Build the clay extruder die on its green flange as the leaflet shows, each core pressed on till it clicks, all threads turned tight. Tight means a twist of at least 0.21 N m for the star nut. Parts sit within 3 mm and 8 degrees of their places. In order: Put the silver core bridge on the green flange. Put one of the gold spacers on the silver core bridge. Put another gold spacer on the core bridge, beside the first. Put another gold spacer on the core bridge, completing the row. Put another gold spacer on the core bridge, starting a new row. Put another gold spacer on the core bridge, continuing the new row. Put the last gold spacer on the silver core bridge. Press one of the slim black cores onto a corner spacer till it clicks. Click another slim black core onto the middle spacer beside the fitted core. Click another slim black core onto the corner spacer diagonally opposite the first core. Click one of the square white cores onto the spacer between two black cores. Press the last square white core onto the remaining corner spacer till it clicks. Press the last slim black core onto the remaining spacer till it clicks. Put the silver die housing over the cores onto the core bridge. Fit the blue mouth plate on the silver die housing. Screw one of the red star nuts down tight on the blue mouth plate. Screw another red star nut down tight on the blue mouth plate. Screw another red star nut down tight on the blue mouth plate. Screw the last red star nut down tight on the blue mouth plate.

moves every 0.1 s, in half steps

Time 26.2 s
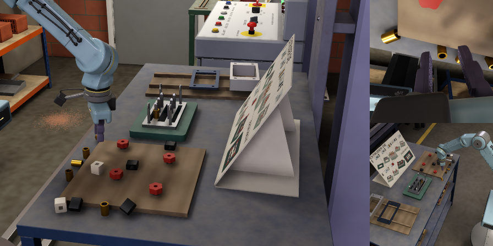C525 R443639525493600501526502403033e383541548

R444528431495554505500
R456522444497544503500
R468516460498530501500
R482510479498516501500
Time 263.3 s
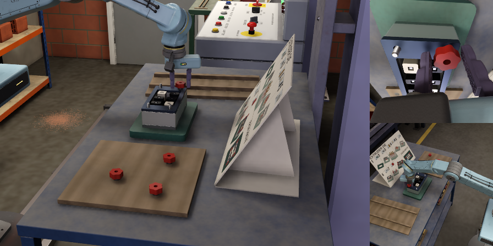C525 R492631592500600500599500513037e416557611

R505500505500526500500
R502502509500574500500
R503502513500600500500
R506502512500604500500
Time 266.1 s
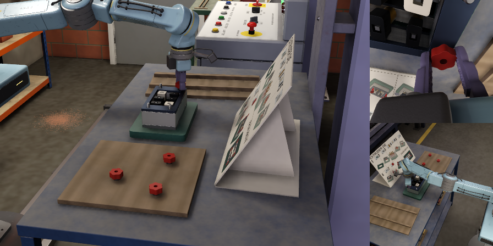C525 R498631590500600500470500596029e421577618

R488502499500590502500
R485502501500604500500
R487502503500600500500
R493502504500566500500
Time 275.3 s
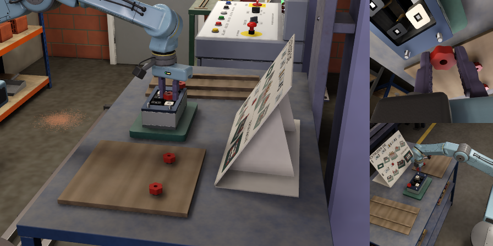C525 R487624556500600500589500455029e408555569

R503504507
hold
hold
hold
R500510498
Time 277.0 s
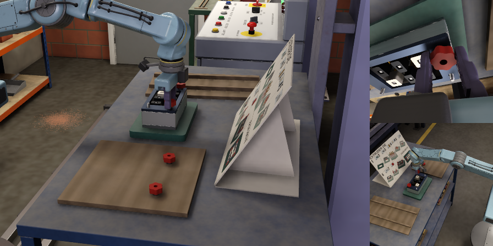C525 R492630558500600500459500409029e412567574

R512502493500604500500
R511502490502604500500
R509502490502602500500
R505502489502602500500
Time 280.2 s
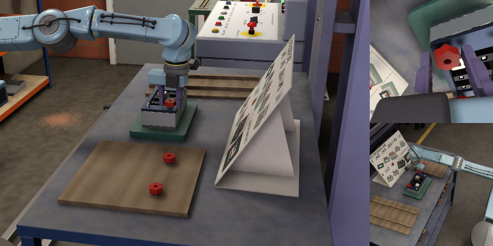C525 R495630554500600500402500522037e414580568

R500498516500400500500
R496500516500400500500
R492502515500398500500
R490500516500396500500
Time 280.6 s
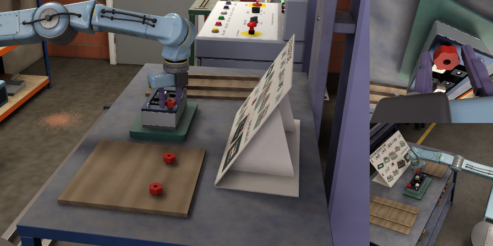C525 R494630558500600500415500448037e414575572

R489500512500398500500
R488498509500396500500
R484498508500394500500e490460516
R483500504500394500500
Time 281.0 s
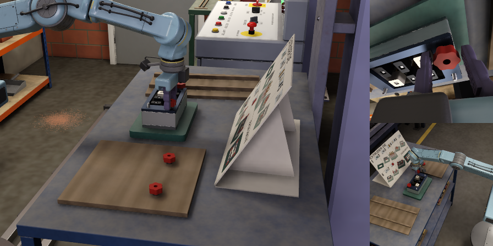C525 R491630560500600500477500403037e412567576

R484500500500394498500
R483500494500394498500
R483500492498394500500
R488500491498394500500
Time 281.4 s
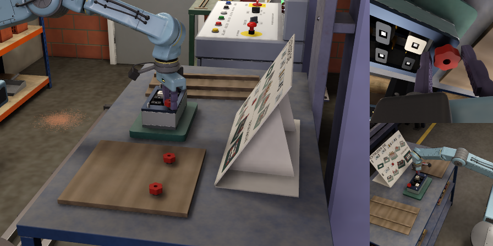C525 R488630559500600500554500416037e410559574

R491498488500394498500
R492500484500394498500
R493498484500394500500
R497500485500394500500
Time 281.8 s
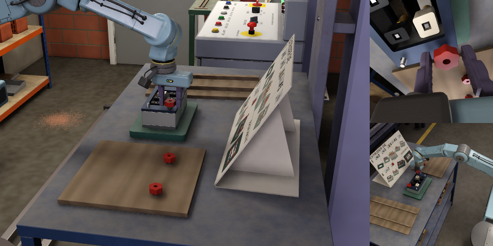C525 R486630556500600500598500481037e408556569

R502502484500398500500
R503500486500410500500
R506500493500450500500
R506500501500496500463
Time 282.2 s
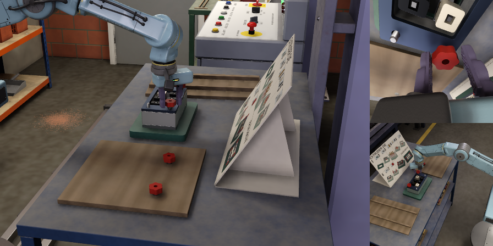C525 R486630553500600500592500540037e408557564

R502500509500548500500
R499500512500588500500e500494527
R501500515500604500500e501496531
R503500515500604500500e502502527
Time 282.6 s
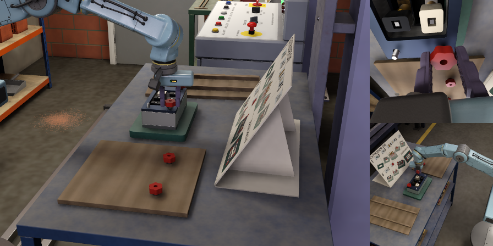C525 R487630556500600500599500488029e409557568

R505500514500606500500e504508526
R507500512500608500500
R510500511500606500500
R510500509500604500500
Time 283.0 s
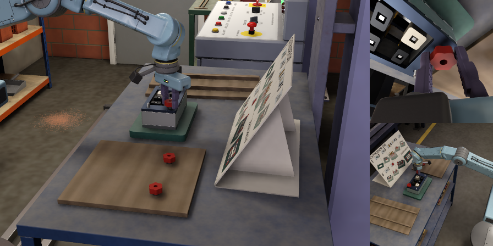C525 R488630558500600500560500420029e410560573

R513500507500606500500
R514500503500606500500
R514500501500606500500
R515500499502606500500
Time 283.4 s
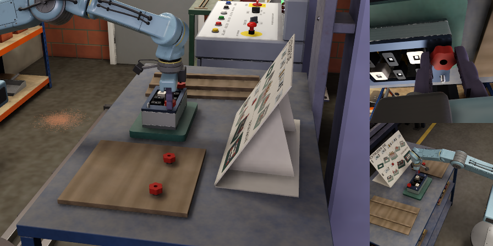C525 R491630559500600500484500401029e412565576

R514500495502606500500
R512500493502606500500
R511500490502606500500
R509500488500608500500
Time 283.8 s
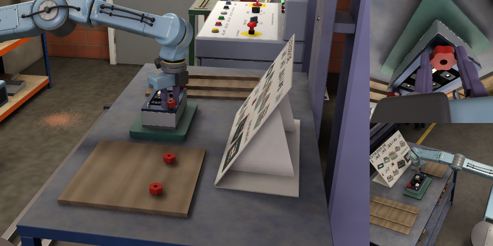C525 R493630557500600500418500443029e413572574

R507500487500606500500
R503500486502604500500
R501500488502602500500
R499500487502604500500
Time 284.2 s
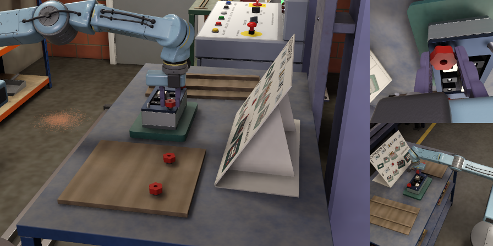C525 R494630555500600500402500518029e414576572

R494500488502604500500
R493500488502606500500
R490500491501606502500
R489500493501606502500
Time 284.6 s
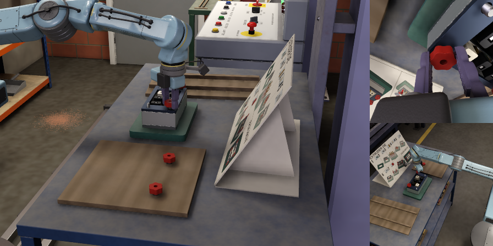C525 R492630552500600500444500583029e414573574

R489500495501606502500e496494526
R486500499502608500500
R485500501502608500500
R491500502502574500500
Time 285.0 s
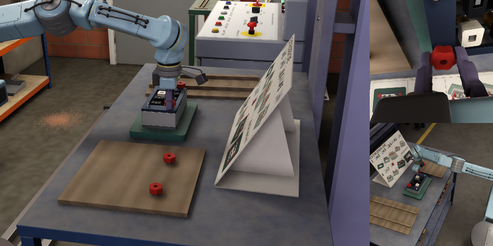C525 R490630552500600500522500598029e413571581

R496500501500528500500
hold
R500500500
hold
R500500500502500500510
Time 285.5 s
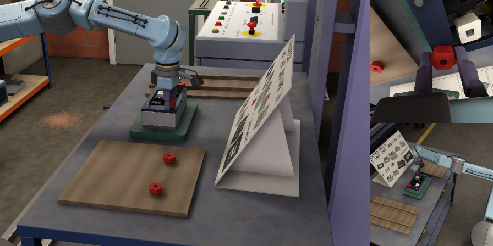C525 R489630552500600500534500594029e413571582

R500500500502500500508
R499500498500496500500
R503500495500462500500
R512500494500420500500
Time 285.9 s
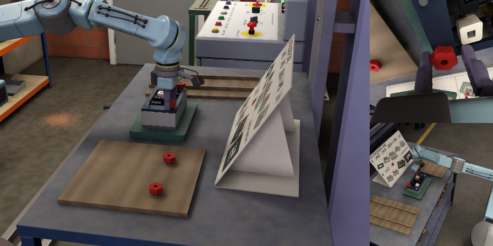C525 R489630551500600500523500597037e413571581

R515500495500396500500
R516500502500392500500
R517500506500390498500
R515500508500394500500
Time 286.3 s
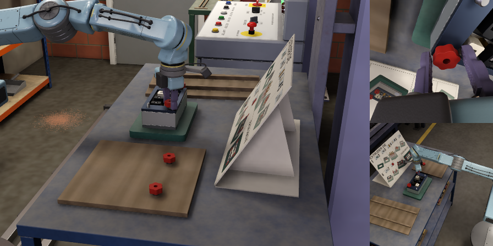C525 R493630551500600500446500584037e414575573

R511500513500394500500
R507500514500396500500
R505500515500396500500
R502500517500398500500
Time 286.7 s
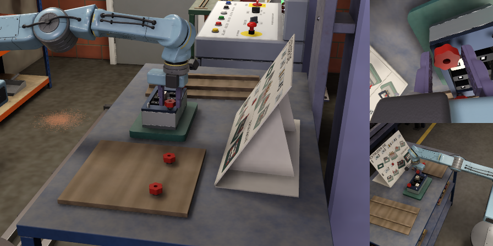C525 R495630554500600500402500521037e414581568

R500502516500398500500
R496500516500400498500
R494500515500398498500
R491498514500398500500
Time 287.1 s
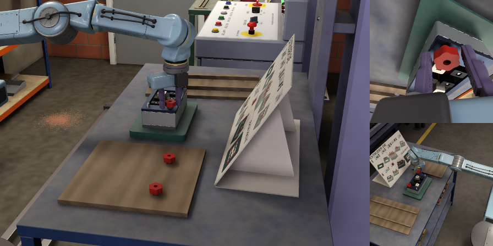C525 R494630558500600501415501447037e414575573

R487500511498398500500
R486500509498396500500e492460525
R484498508500394500500
R485500503500394500500
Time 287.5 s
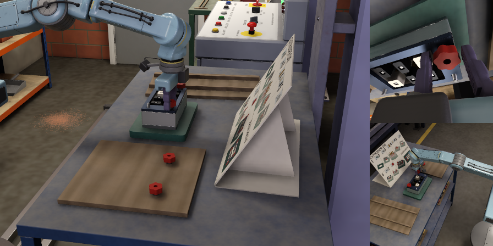C525 R491630560500600500477500403037e412567577

R482498498500392498500
R482498496499390498500
R485500492498390500500
R486500491500392500500
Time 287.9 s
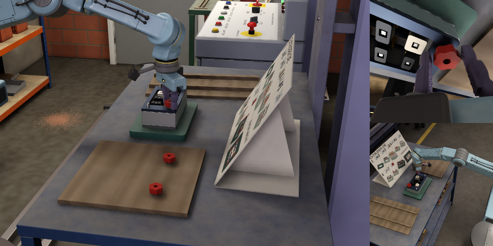C525 R488630559500600500556500417037e410559575

R489500487500394500500
R491500486500394500500
R495500485500396500500
R498500483500396498500
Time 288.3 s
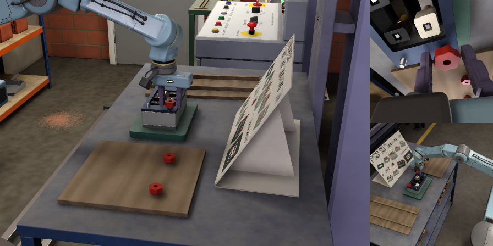C525 R486630556500600500599500483037e409556569

R501500488500424498500
R505500495500466500463
R505500503500520500500
R504500509500570500500
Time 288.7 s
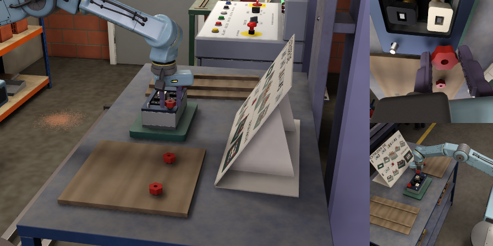C525 R486630555500600500600500510030e409557567

R503500513500598500500
R505500514500606500500e505508532
R507500514500608500500e507514532
R509500512500608500500e509518525
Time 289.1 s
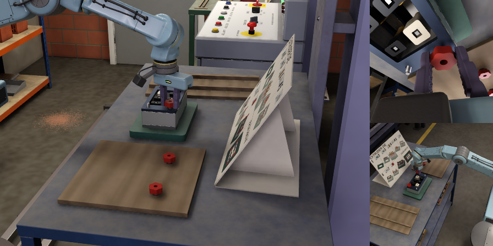C525 R487630557500600500578500437029e410558573

R510500509502608500500e510522519
R513500507502606500500
R514500503500606500500
R514500501502606500500
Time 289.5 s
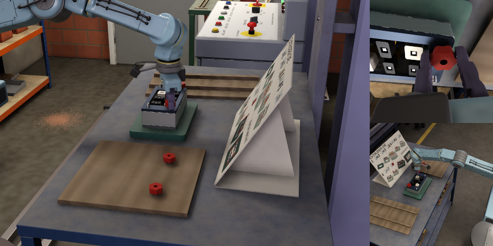C525 R490630559500600500509500400029e411563577

R515500499502608500500
R514500495502606500500
R512500493502606500500
R511500490502604500500
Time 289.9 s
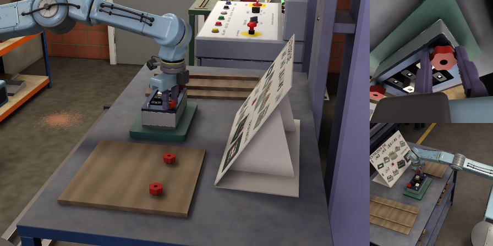C525 R493630558500600500434500424029e413571576

R509500490500604500500
R505500487500602500500
R503500486502604500500
R501500486502604500500
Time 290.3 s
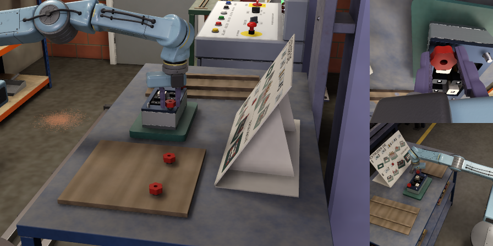C525 R494630555500600500400500493029e414576573

R499500487500602500500
R495500486500602502500
R493500488500604502500
R490500489500606500500
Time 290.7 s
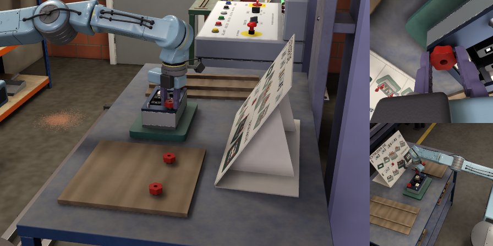C525 R493631553500600500424500565029e414575573

R490500491502606500500
R487500495502610500500
R486500497501612502500e497494532
R485500501501612502500e499500533
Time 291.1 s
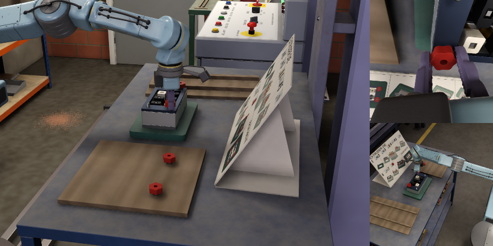C525 R490631551500600500495500600029e414572579

R485500503500612500500
R488500506500596500500
R493500504500554500500
R498500501500516500500
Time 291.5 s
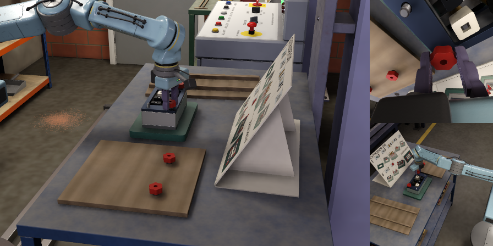C525 R488631552500600500558500582029e413572585

hold
hold
R498500500500500500510
R499500498500492500508
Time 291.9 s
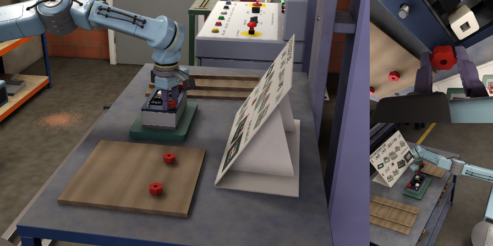C525 R488631552500600500558500581031e413572585

R504500493500454500500
R511500490500412500500
R514500493500392500500
R516500500500388500500
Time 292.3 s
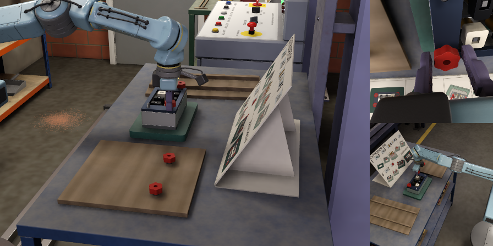C525 R490631551500600500497500600037e413572579

R518500504500390500500
R518500504500390500500
R514500509500390500500
R512500511500394500500
